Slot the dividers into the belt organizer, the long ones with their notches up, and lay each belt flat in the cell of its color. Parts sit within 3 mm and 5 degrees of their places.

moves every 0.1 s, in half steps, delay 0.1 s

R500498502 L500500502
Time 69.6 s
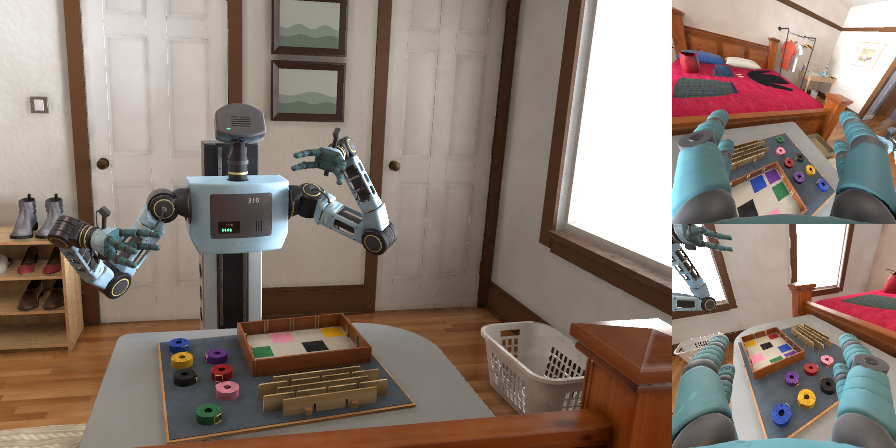C514 R380607615598513485484506402112t519434631i519566631m481566631r481434631e333651680 L490556651470513405406479527112t519566631i519434631m481434631r481566631e539618707

R500496502 L500496502
R500488502e500490500 L500488502e500490500
R500476502e500478500 L500476504e500478500
R500464502e500462502 L500464504e500466502
R500452504e500452500 L500452504e500454500
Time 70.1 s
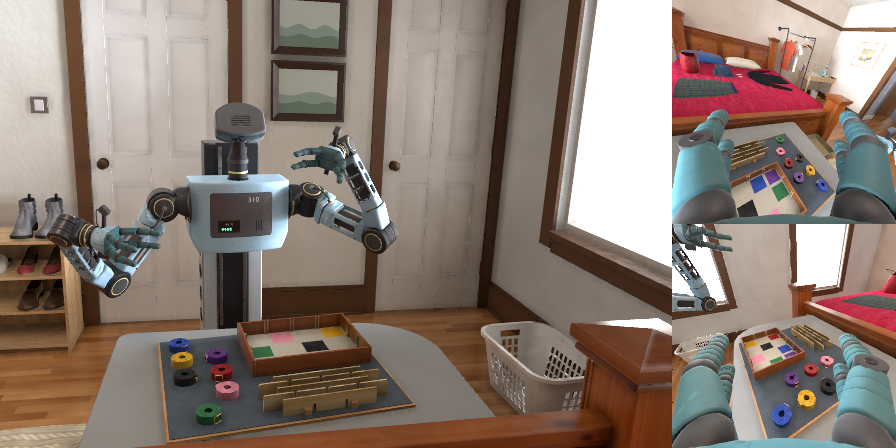C514 R380604615598513485484506402112t519434631i519566631m481566631r481434631e332648679 L490553651470513405406479527112t519566631i519434631m481434631r481566631e539614707

R500440502e498446496 L500440502e502442498
R498436502e497444492 L500436502e502436496
R498438502e497444494 L498440502e502440498
R500444502e500446498 L498444502e500446498
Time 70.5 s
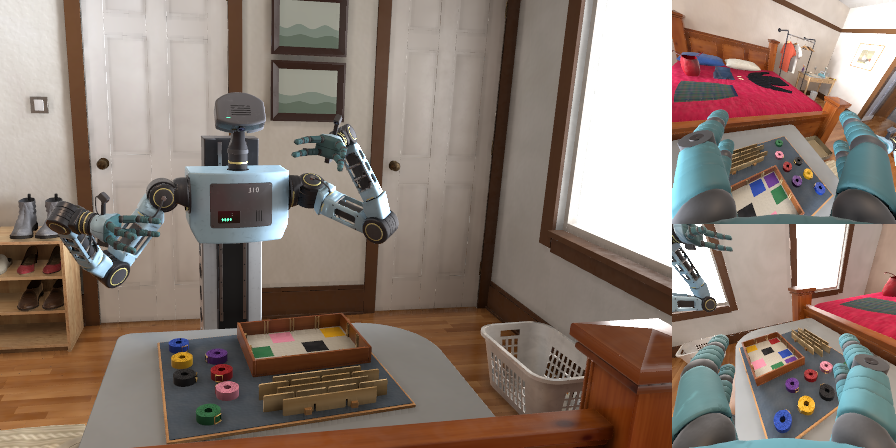C514 R380595615598513485484506402112t519434631i519566631m481566631r481434631e332639679 L490544651470513405406479527112t519566631i519434631m481434631r481566631e539604706

R500444502e500446500 L500446502e500448500
R500444502e500446500 L500444504e500448500
R500444502e500446500 L500444504e500446500
R500446502e502446500 L500446504e500448500
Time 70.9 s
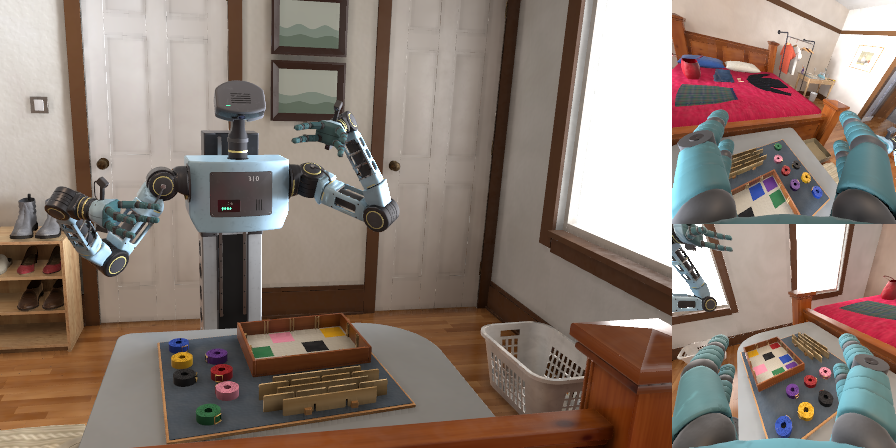C514 R380585615598513485484506402112t519434631i519566631m481566631r481434631e332630679 L490534651470513405406479527112t519566631i519434631m481434631r481566631e539595706

R500446504e500446500 L500446502e500448500
R500448504e500448500 L500448502e500450500
R500446502e500448500 L500446502e500448500
R500446502e500446500 L500446502e500448500
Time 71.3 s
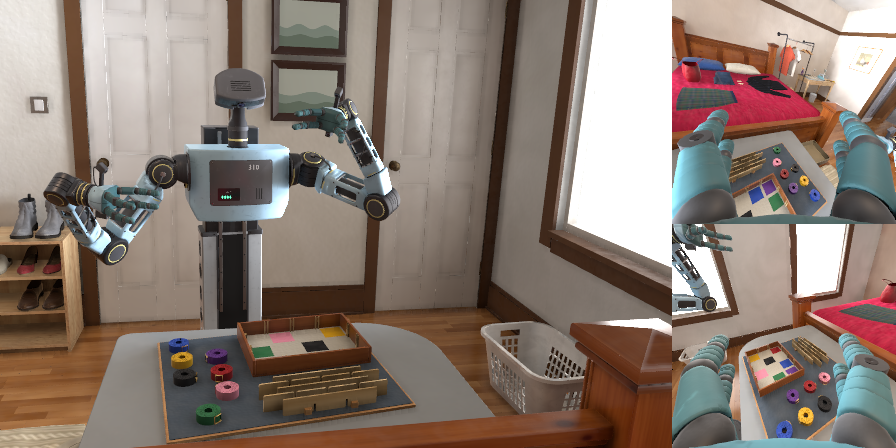C514 R380576616598513485484506402112t519434631i519566631m481566631r481434631e332621679 L490525651470513405406479527112t519566631i519434631m481434631r481566631e539586706

R500444502e500446500 L498446502e500446500
R500446502e500446500 L498446504e500448500
R500446502e500446500 L500446504e500448500
R498446502e502446500 L500446504e500448500
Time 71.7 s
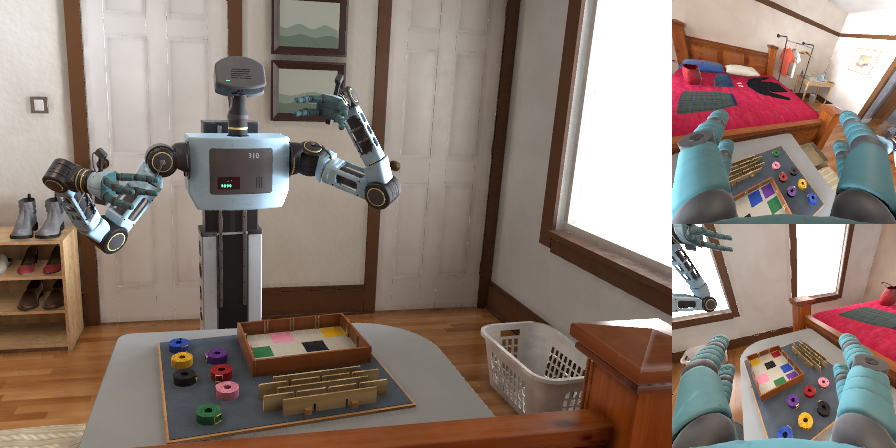C514 R380568615598513485484506402112t519434631i519566631m481566631r481434631e332614679 L489518651470513405406479527112t519566631i519434631m481434631r481566631e539579706

R498446504e502446500 L500446502e500448500
R500444504e500446500 L500446502e500448500
R500448502e500448500 L500448502e500450500
R500456502e502452504 L500456504e498458504
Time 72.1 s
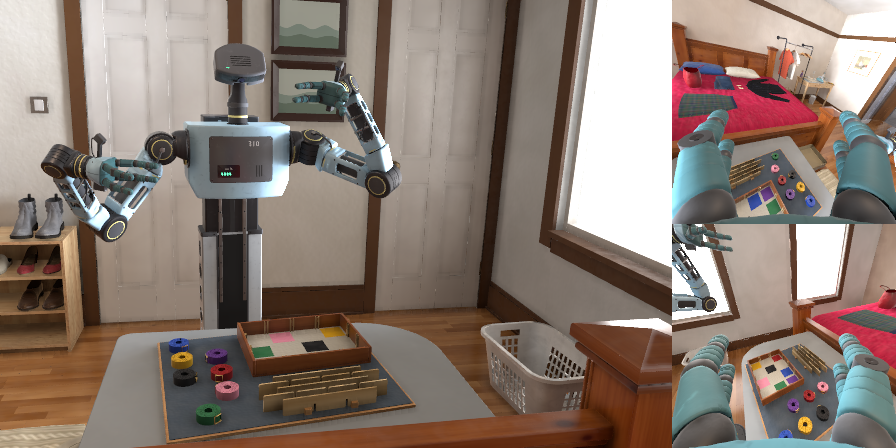C514 R380558615598513485484506402112t519434631i519566631m481566631r481434631e332603679 L490507651470513405406479527112t519566631i519434631m481434631r481566631e539568706

R500468502e505460505 L500468504e497470504
L500482504e499484506
Le498494502
L500496502
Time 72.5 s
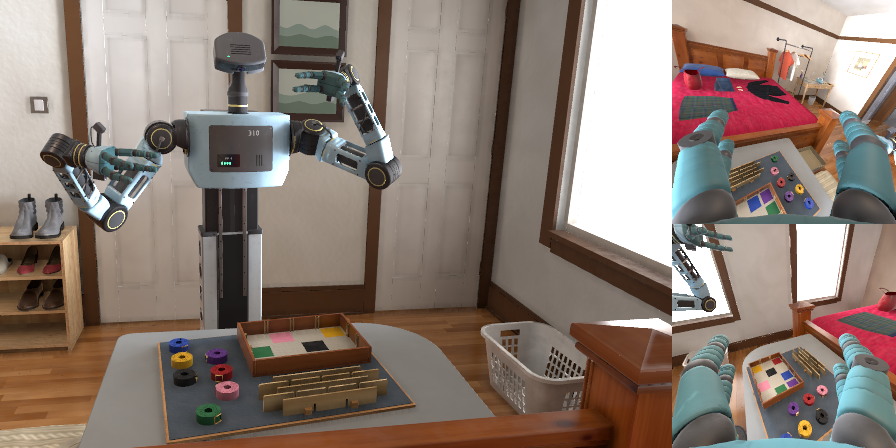C514 R380553615598513485484506402112t519434631i519566631m481566631r481434631e333598680 L490502651470513405406479527112t519566631i519434631m481434631r481566631e539564707

hold
hold
hold
hold
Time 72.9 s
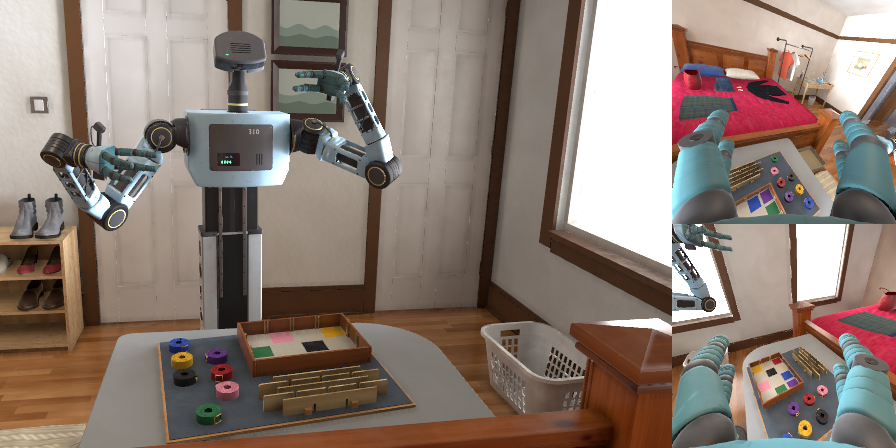C514 R380553615598513485484506402112t519434631i519566631m481566631r481434631e333598680 L490502651470513405406479527112t519566631i519434631m481434631r481566631e539564707

B505503506
B514509520
R504498500 B526517536
B537524551
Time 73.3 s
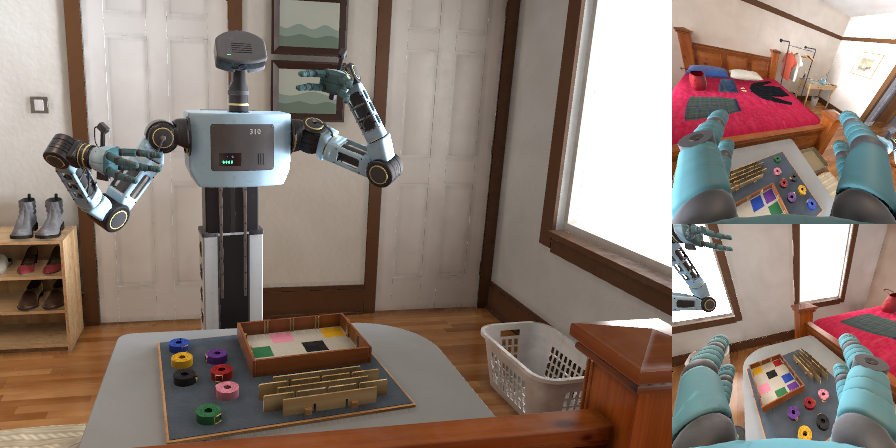C514 R389553611599512490489506401112t519434631i519566631m481566631r481434631e341598671 L497501652475512404405479522112t519566631i519434631m481434631r481566631e545564709

B546530562
B550535570
B551536572
B550535570
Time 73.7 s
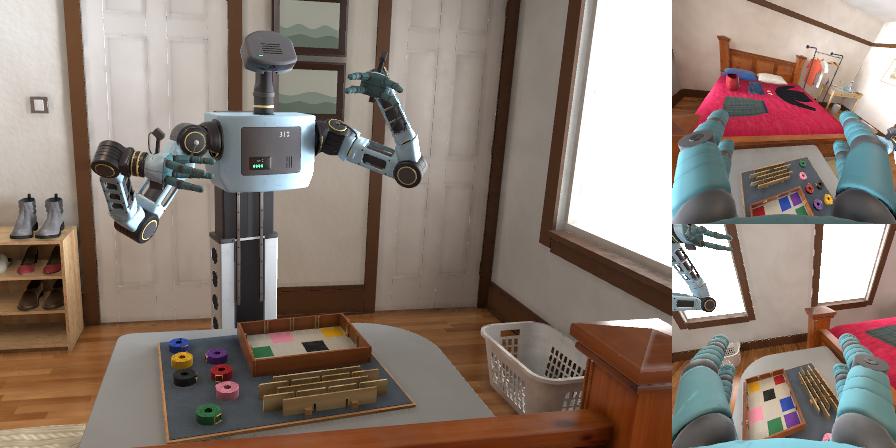C514 R437554592599513509508507401112t519434631i519566631m481566631r481434631e375598643 L534503653494513401402478503112t519566631i519434631m481434631r481566631e567564720

B546531564
B539527555
B529520541
B518512525
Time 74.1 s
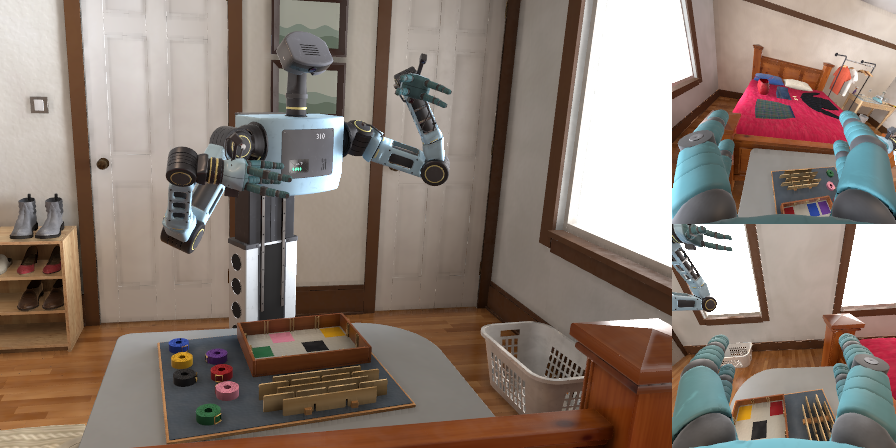C514 R477553586596513525524506403112t519434631i519566631m481566631r481434631e406598626 L563503662510513401403478487112t519566631i519434631m481434631r481566631e584564733

hold
hold
hold
hold
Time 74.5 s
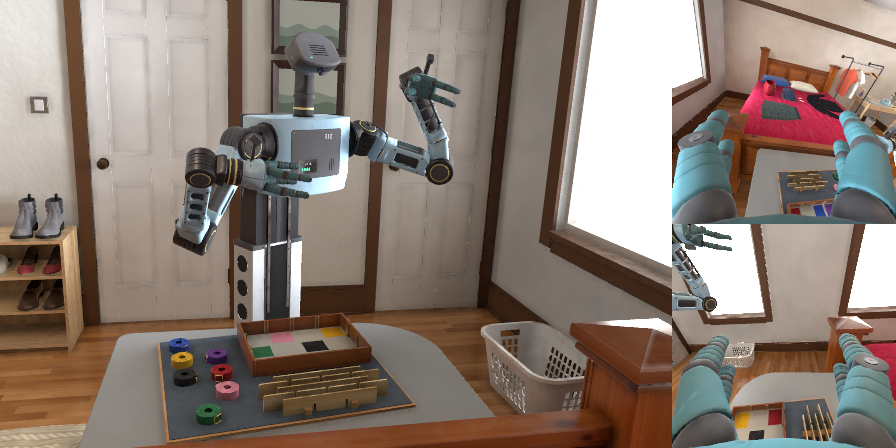C514 R478553586596513527526506404112t519434631i519566631m481566631r481434631e410598625 L563502664512512401403479486112t519566631i519434631m481434631r481566631e586564734

hold
hold
hold
L495498505
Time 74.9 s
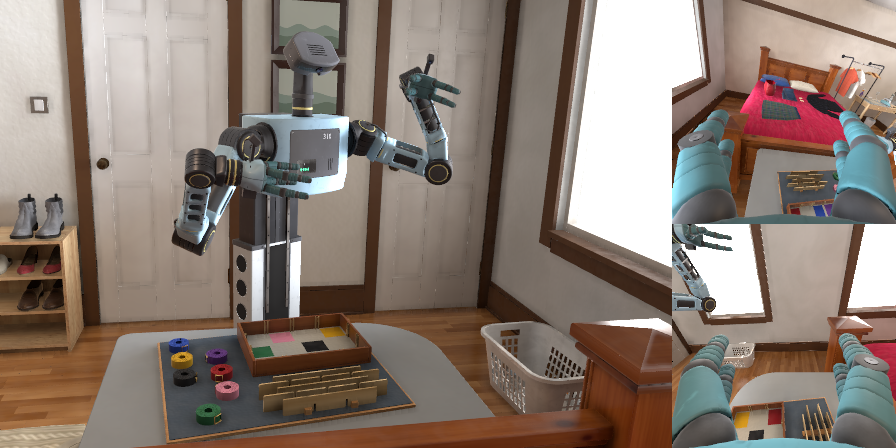C514 R480553585595513527526506404112t519434631i519566631m481566631r481434631e410598624 L565502663512513402403478485112t519566631i519434631m481434631r481566631e586564734

hold
hold
hold
hold
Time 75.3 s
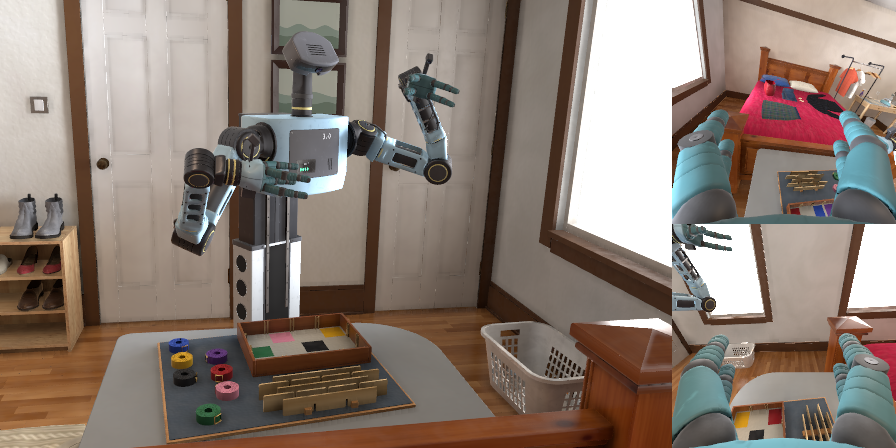C514 R479553585596513527526506404112t519434631i519566631m481566631r481434631e410598624 L564502663512513402403479485112t519566631i519434631m481434631r481566631e586564734

R506488501510498497500t500502500i500498500m500498500r500502500
R512476501521496491500t500512500i500488500m500488500r500512500
R518462500533494488500
R524456497540494485500t500511500i500489500m500489500r500511500
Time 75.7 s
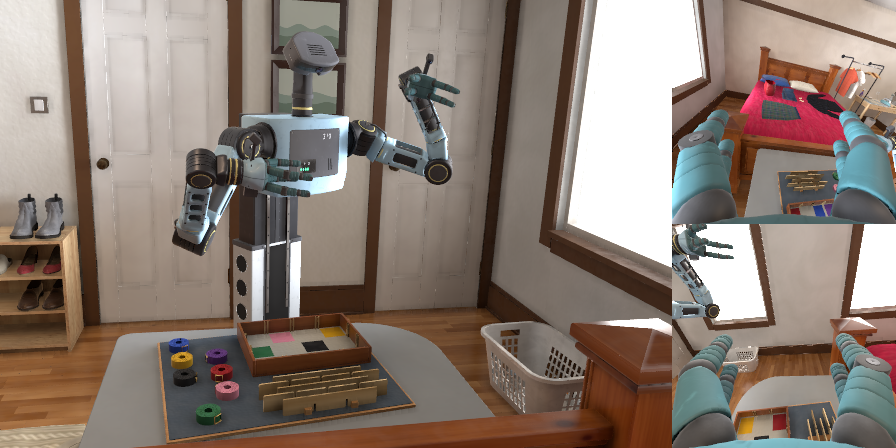C514 R481551585595509529528512405102t519441632i519559632m481559632r481441632e410598624 L564502663512513402403479486112t519566631i519434631m481434631r481566631e586564734

R526452497544492483500t500511499i500490499m500490499r500510499
R526452497544492483500t500511500i500489500m500489500r500511500
R526452497544492483500t500511500i500489500m500489500r500511500
R524454497544492485500t500512500i500488500m500488500r500512500
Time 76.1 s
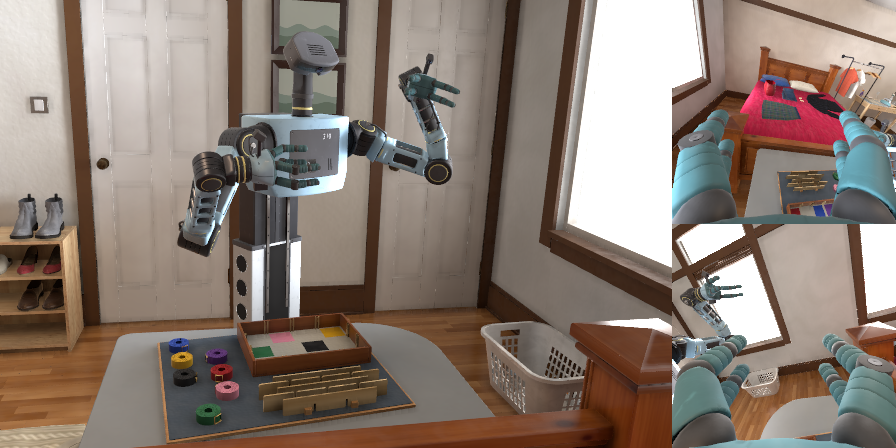C514 R485543584594492533534533412075t519455631i519547631m481547631r481453631e414598621 L565502663512513402403479485112t519566631i519434631m481434631r481566631e586564734

R524456495546492484500t500512500i500489500m500489500r500511500
R523456493547492486500t500512500i500489500m500489500r500511500
R523458491547490486500t500512500i500488500m500488500r500512500
R521458491547490486500t500512500i500488500m500488500r500512500
